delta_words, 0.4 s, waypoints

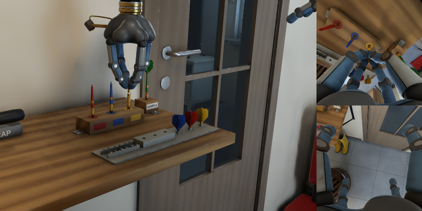R 445 113 1138, -51 77 38, 85 40 33, 195, tips 0 -110 179, 109 0 179, 0 109 179, -109 0 179. L -69 254 1092, 0 100 0, -59 0 81, 0, tips 0 7 179, 9 -1 179, 0 -12 179, -10 -1 179. Base. Camera 363, 1 28 96, 100 -4 0

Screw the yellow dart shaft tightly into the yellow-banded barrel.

R right 0 tipaway 0t500500500m500500500 L right 1 near 1 tipaway 0 open 1t500502500i501500500m500499500r498500500 B500500500
